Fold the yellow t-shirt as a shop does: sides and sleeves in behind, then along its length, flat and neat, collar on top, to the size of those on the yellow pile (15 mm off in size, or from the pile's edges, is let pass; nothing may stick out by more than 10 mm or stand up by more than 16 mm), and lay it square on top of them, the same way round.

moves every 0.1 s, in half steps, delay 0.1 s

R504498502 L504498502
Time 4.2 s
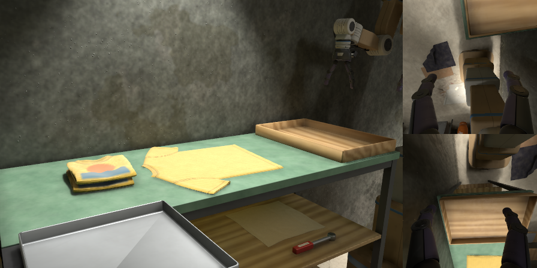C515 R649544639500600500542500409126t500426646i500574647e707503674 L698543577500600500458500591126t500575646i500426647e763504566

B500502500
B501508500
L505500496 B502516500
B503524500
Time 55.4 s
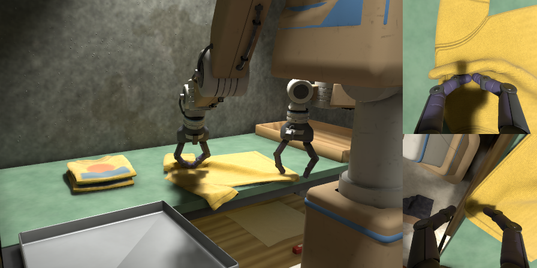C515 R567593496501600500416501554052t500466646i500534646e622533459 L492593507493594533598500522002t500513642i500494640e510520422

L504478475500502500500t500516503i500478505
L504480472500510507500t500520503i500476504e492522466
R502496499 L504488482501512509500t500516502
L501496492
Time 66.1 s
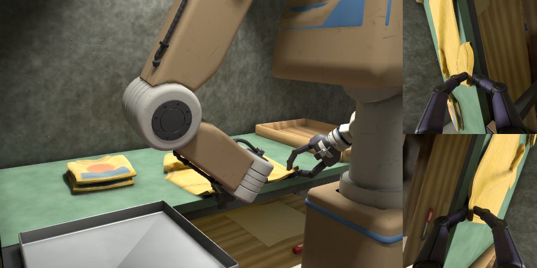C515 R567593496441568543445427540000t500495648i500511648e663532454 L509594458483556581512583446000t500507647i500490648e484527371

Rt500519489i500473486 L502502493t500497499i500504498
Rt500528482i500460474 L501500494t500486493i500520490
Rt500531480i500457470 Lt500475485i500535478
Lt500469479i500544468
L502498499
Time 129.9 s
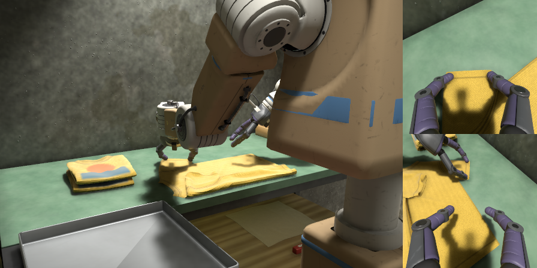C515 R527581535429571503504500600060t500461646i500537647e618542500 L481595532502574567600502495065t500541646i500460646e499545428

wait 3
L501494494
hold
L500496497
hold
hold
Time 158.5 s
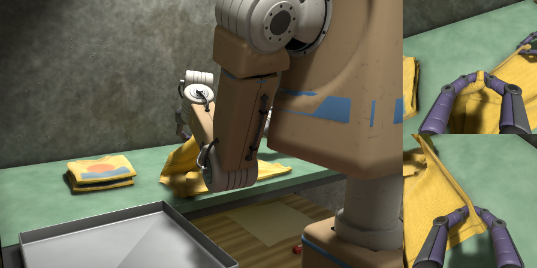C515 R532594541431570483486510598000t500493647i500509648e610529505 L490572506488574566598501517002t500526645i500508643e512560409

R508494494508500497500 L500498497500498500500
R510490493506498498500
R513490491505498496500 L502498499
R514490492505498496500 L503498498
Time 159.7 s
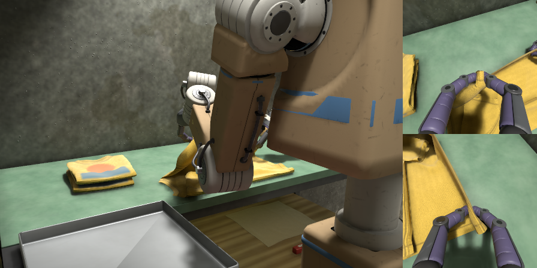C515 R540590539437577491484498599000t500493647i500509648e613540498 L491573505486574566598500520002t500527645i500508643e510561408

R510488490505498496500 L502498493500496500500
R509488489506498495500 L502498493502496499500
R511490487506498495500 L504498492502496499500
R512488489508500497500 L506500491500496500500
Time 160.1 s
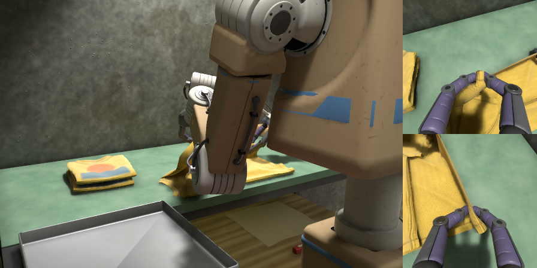C515 R542589538439579494483494598000t500493647i500509648e613542497 L491574504484573566597500523002t500527645i500508643e507561406

R511486495508500497500e523500511 L505500489500496500500
R509490489505498496500e542494527 L506498488501496502500
R511494485505498496500e540494525 L506500488501496502500
R510496483505498496500e532496516 L506500488500496500500
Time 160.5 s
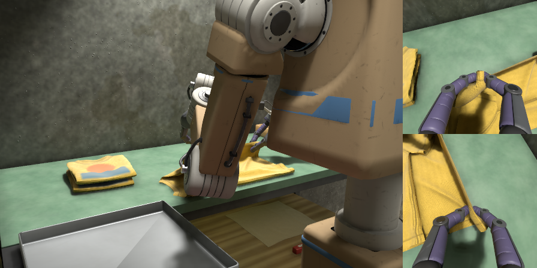C515 R544587536441581498483490598000t500493647i500509648e617543498 L492574503481573566596501526002t500527645i500508643e504561403

R508498484506498495500e521498509 L506500488502496499500
R508498487506496495500e512502503 L508502487502494499500
R506498488508496497500e510502503 L508506484500494500500
R505498486508498497500e511502502 L510508483500494500500
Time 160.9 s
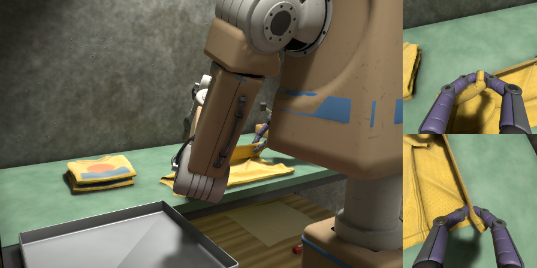C515 R546587533444583501480485597000t500493647i500509648e622544499 L494575500479573565595500530002t500527645i500508643e499561401

R507498485506498495500e511502502 L511510482500494500500
R507498485506498495500e508502501 L512510479502494499500
R505498486506498495500e507502500 L510510480503496500500
R506498488509498496500e508500501 L511512482501496502500
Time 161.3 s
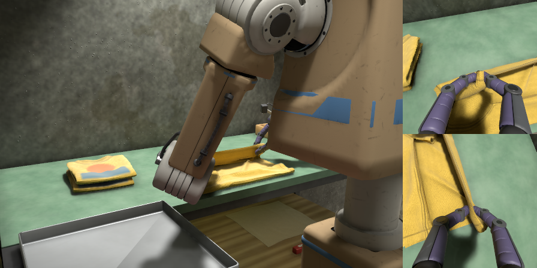C515 R547588531446584505479480596000t500493647i500509648e625545499 L496577496476572565594500535002t500527645i500508643e492560398

R505500489509498496500e508500501 L511514482500494500500
R505500489506500495500e507500502 L511512482500494500500
R505500489505500496500e505498504 L511512485502496499500
R505502489505498496500e507498502 L511516485502496499500
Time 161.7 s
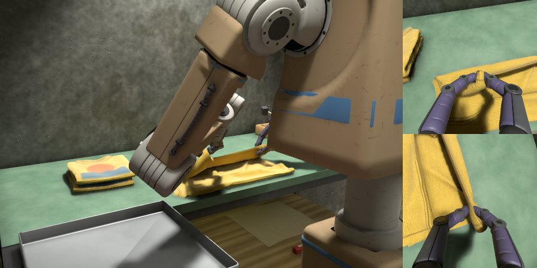C515 R548588529449586510477476594000t500493647i500509648e627545499 L498581493472571564592501539002t500527645i500508643e483555397

R506504488505498496500e508500501 L510520483500494500500
R505504489505498496500e508500501 L510522483
R505504489506498498500e510500503 L513520483500496500500
R505504489506500498500e510500503 L511520485500496500500
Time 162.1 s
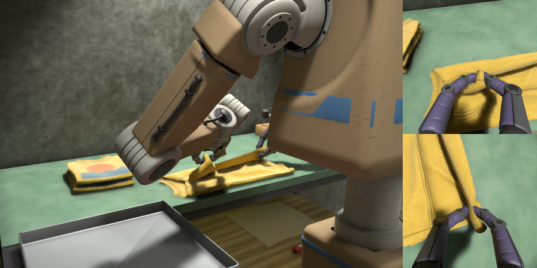C515 R548590527451586513475473593000t500493647i500509648e629546499 L499586490470571564591500542002t500526645i500508643e476550399

R504506492505500496500e505498504 L509518486500496500500t500496499i500503498
R504504492505498496500e504496505 L508516487502494499500t500497499i500502499
R502502493505498496500e504494505 L507512490502494499500
R502500496505500496500e502494506 L505506494500496500500
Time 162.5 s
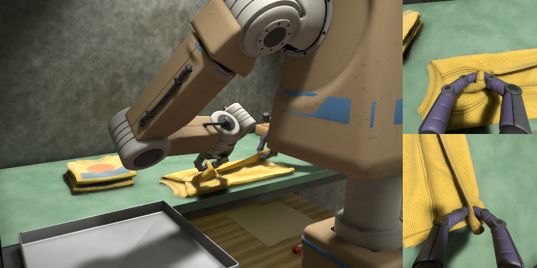C515 R549591526453587516474469592000t500493647i500509648e631546500 L501590487468570563589500546002t500526645i500508643e472545403

Re501496504 L504502495
hold
L502498496499500498500
hold
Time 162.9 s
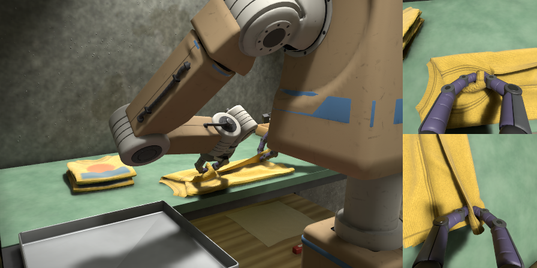C515 R549592526454587517474468591000t500493647i500509648e631545500 L501591487467571562588500547002t500526645i500508643e472545404

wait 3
R502498499
R500498500
hold
hold
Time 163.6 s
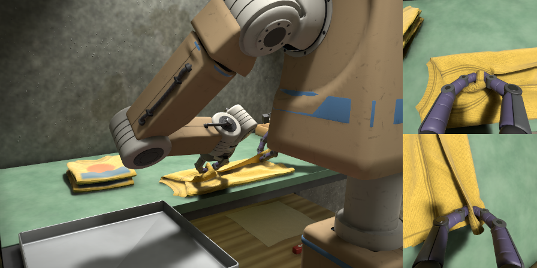C515 R549592526454587517474468591000t500493647i500509648e631545500 L501591487467571562588500547002t500526645i500508643e472545404

hold
L500494500
R500496500e504492509 L500488503
R498494501e505486514 L498482507
R500492503e502486513 L494476512501500502500
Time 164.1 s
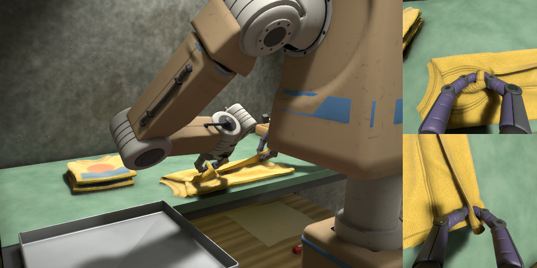C515 R549592526454587517474468591000t500493647i500509648e631544501 L501590487467571562588500547002t500526645i500508643e472546403

R498492504e501488512 L492472516
R499492506e498488511 L492472516
R498492504e498486511 L489474515
R498492504e498486511 L490476517
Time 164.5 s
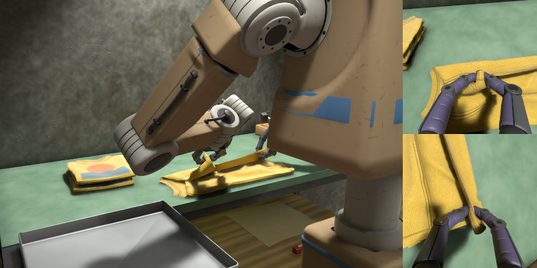C515 R548591527454587517474468591000t500493647i500509648e631541503 L499584491467571562588500547002t500526645i500508643e475548403

R496492505 L489480518
R496492505 L488482521
R496492505 L488482524
R498492504 L486484525
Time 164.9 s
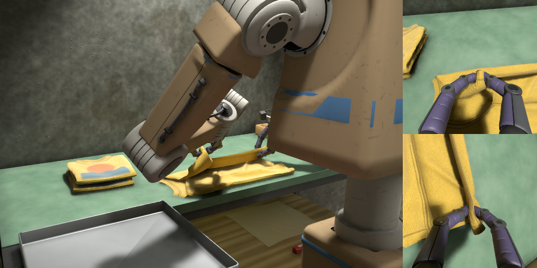C515 R547590529454587517474468591000t500493647i500509648e631539505 L496581495467571562588500547002t500526645i500508643e479551403

R498492504 L488484524
R496494505 L490486520
R498494504 L491490514
L494494509
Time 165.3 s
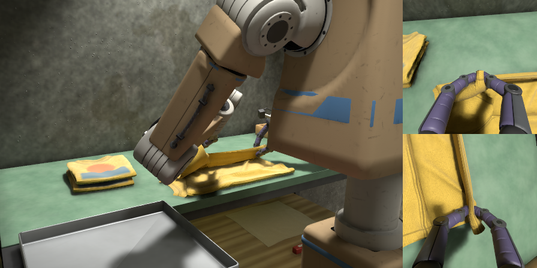C515 R547589530454587517474468591000t500493647i500509648e630538506 L493578501467571562588500547002t500526645i500508643e484553405

hold
L502500496
R502500496 L506506491
R502500493 L508510487
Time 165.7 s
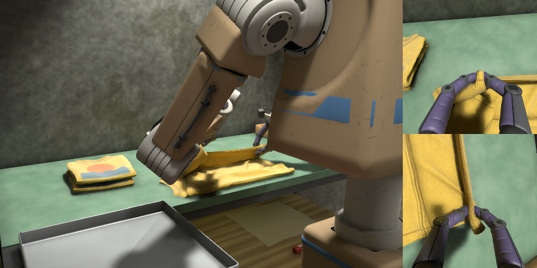C515 R546589531454587517474468591000t500493647i500509648e629538506 L493578502467571563588500547002t500526645i500508643e484553406

R502500493 L509514486
R504500495 L509514486
R504500495 L508514484
R502500493 L508514484
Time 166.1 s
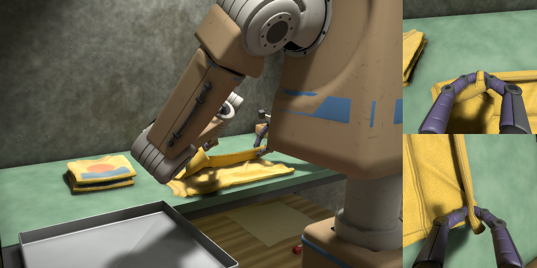C515 R547589530454587517474468591000t500493647i500509648e630539505 L494581500467571563588500547002t500526645i500508643e482552405

R502502493 L509516486
R504502492 L511518487
R504502492 L509518489
R504502495 L509520486
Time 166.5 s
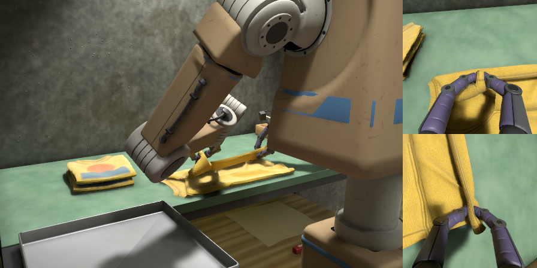C515 R547590529454587517474468591000t500493647i500509648e631539505 L496585497467570563588500547002t500526645i500508643e479551404

R504502495 L509520486
R504502495 L506518488
R502502496 L506512491
R502500496 L504508492
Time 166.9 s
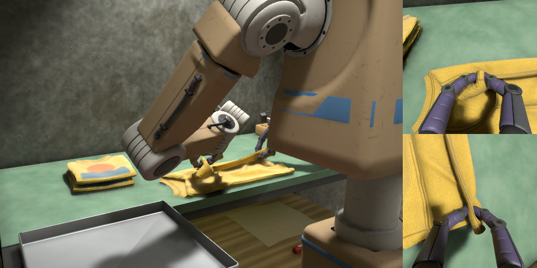C515 R548591528454587517474468591000t500493647i500509648e632540504 L497590495467570563588500547002t500526645i500508643e478550403

hold
hold
L503498498
hold
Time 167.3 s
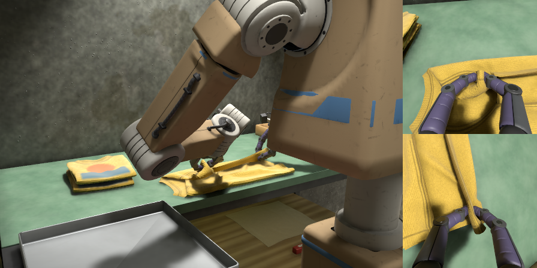C515 R548592528454587517474468591000t500493647i500509648e632541504 L498591494467571563588500547002t500526645i500508643e478550403

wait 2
R501498494t500516492i500476488 L502496496
R501498492t500501496i500492494
R503496490t500483499i500512498 L502496493
R504494492t500477499i500521499 L506496491
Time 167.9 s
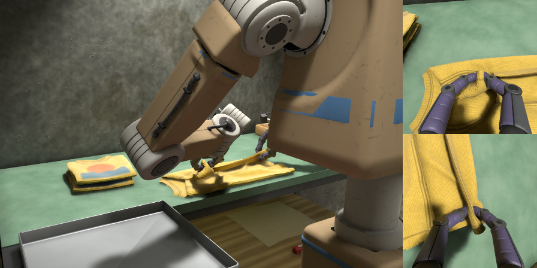C515 R548592527454587517474468591000t500493647i500509648e632541504 L498591494467571563588500547002t500526645i500508643e477550403

R504494492t500477501i500523501 L506496491
R503494490t500489500i500514501 L505496489
R503492490 L505496486
R503492490i500501500e505492506 L507498485
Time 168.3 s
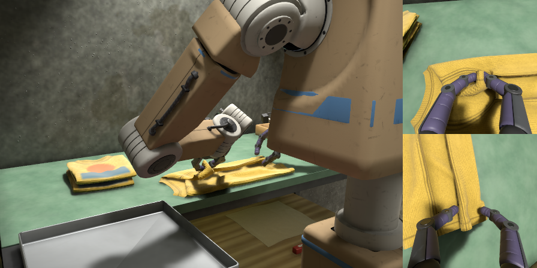C515 R549591525454587517474468591044t500469646i500529647e632541504 L499591492467571563588500547002t500526645i500508643e476549403

R503494490e505488511 L508498487
R503494490e504490509 L508496487
R505494489e503492508 L508496487
R503494490e505492506 L506496488
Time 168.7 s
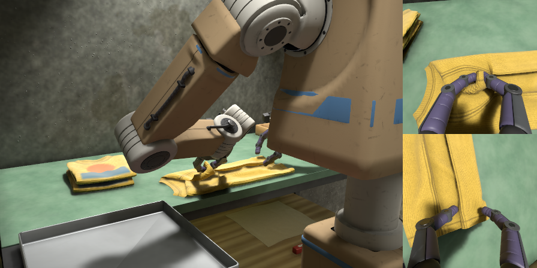C515 R549591524454587517474468591045t500469646i500530647e633540505 L500591490467571563588500547002t500526645i500508643e474547404

R503494490e503492508 L505496489
R503494490e503490508 L505496489
R505494489e503490508 L504498492
R503494490e503492508 L504498495
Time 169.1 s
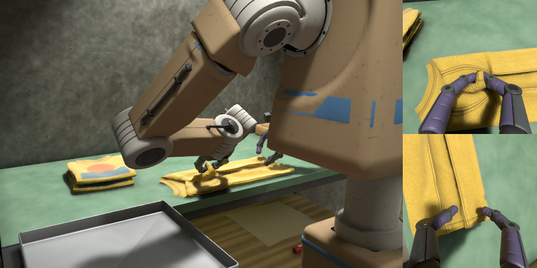C515 R550590522454587517474468591045t500469646i500530647e634538507 L501590488467571563588500547002t500526645i500508643e473545405

hold
R500496497
hold
hold
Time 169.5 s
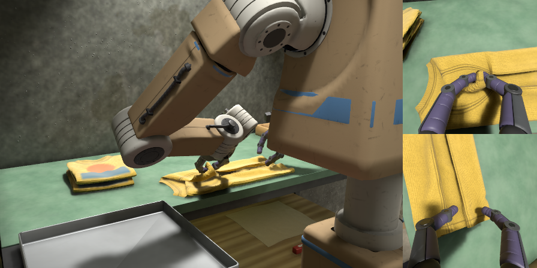C515 R550590521454587517474468591045t500469646i500530647e635537508 L501590487467571563588500547002t500526645i500508643e472545405

hold
L503496498t500499500i500493502
Lt500501501i500476504
Lt500503501i500466504
Li500470502
L502498496
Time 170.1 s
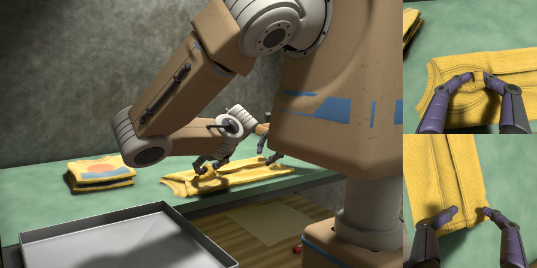C515 R550590521454587517474468591045t500469646i500530647e635537508 L501590487467571563588500547021t500527646i500489646e473545405

Lt500501500
hold
hold
L503498498
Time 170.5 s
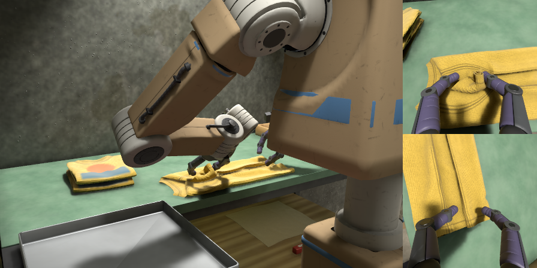C515 R550590521454587517474468591045t500469646i500530647e635537508 L501590487467571563588500547041t500529646i500471647e472545405

L506498498
L508496497
L508496497
L508498497
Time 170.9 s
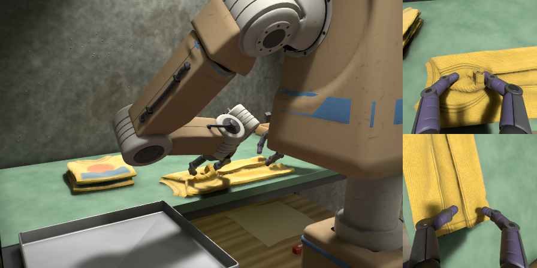C515 R550590521454587517474468591045t500469646i500530647e635537508 L502590487467571563588500547042t500529646i500471647e473545406

L506498498
L506498498
hold
hold
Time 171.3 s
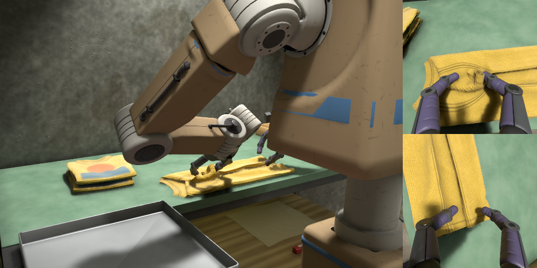C515 R550590521454587517474468591045t500469646i500530647e635537508 L503590487467571563588500547042t500529646i500471647e473544407

hold
L506496501
L510494503
L509494506
L509494509
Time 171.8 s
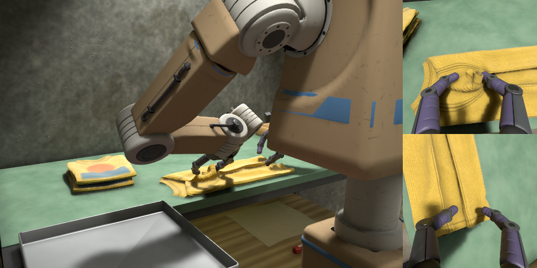C515 R550590521454587517474468591045t500469646i500530647e635537508 L504590488467571563588500547042t500529646i500471647e474544408

L505494511
L501494514
L499494518
L495496521
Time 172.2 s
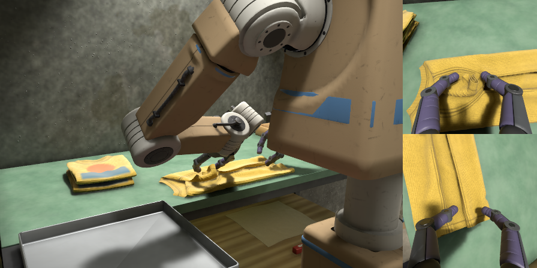C515 R550590521454587517474468591045t500469646i500530647e635537508 L505589492467571562588500547042t500529646i500471647e476546409

L492498523
L489500523
L490500520
L493500515
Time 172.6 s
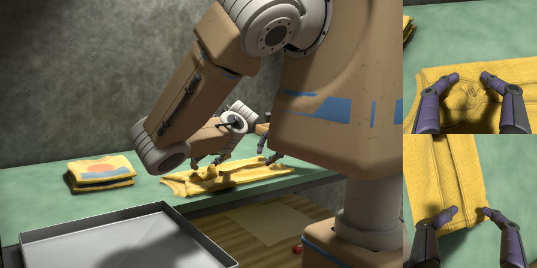C515 R550590521454587517474468591045t500469646i500530647e635537508 L503589497467571562588500547042t500529646i500471647e480549408

L496500508
hold
hold
hold
R498496497496502505500t500512500i500488500 Lt500488500i500512500
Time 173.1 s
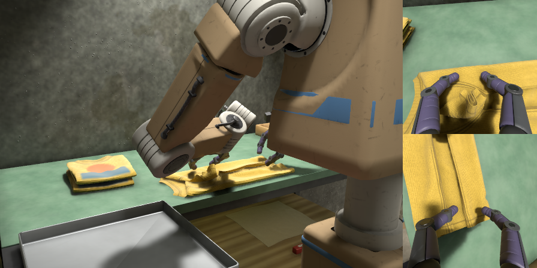C515 R550590521454587517474468591045t500469646i500530647e635537508 L502590499467571563588500547042t500529646i500471647e482550408

R495494496493504510500
R488490494489504513500t500512500i500487500 L502498496t500488500i500512500
R481488491488504511500t500502500i500496499 Lt500498499i500504499
R477488489490506510500t500507498i500489496 Lt500493498i500510497
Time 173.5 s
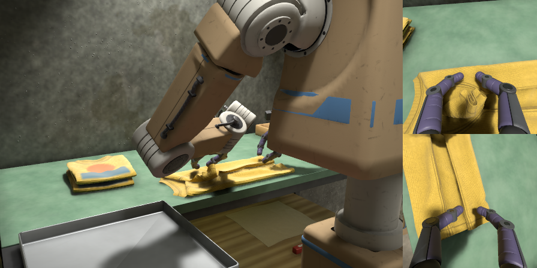C515 R548589521449585514478472593023t500480646i500519647e637538507 L502590499467571563588500547019t500518646i500482647e482550408

R473486487488506511500t500502499i500496499 L500500497t500498499i500503499
R471488487489506513500t500508498i500490497 Lt500493498i500510497
R471490487489506513500t500501501i500501502 L502500496t500499501i500500501
R471490487491504511500t500503499i500496499 L501500494t500498500i500504499
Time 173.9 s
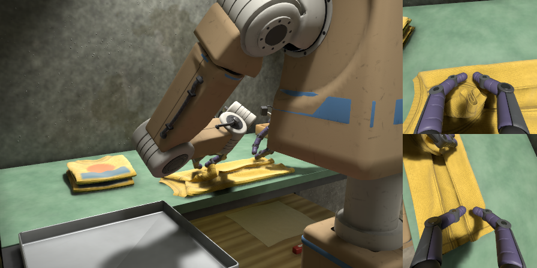C515 R543587518443582509484478596010t500485645i500512645e635539506 L502590499467571563588500547008t500513645i500488645e482550408

R471492487490504510500t500497501i500504502 Lt500501502i500497502
R472498488490506510500t500498501 L502500496t500497499i500505499
R472504488490504510500 Lt500502501i500497502
R469508485493504510500t500500501 L502498496t500501500i500498501
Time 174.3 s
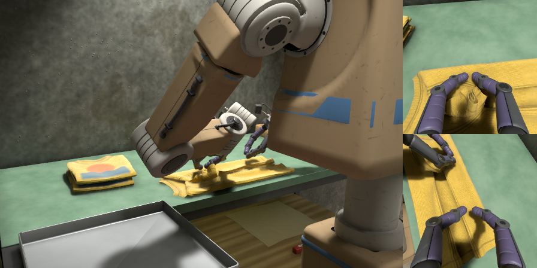C515 R536586516437578505489485598010t500486645i500512646e632541504 L502591498467571563588500547005t500511645i500490645e481550408

R467512485493504510500 L502500496t500502501
R465514486491504509500
R466516488491506509500 L502500496
R471516487493506510500
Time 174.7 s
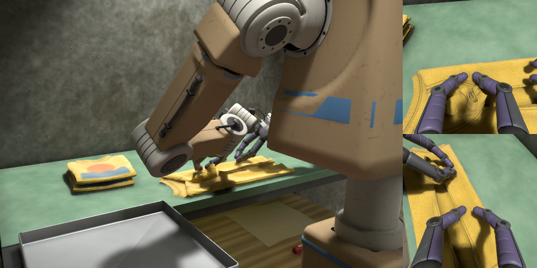C515 R528589513433574501492491599012t500486646i500514646e629544501 L502591498467571563588500547008t500513646i500488646e481550408

R476514488491504511500
R481510491491504511500
R489506495493504510500 L500498497
R495506496
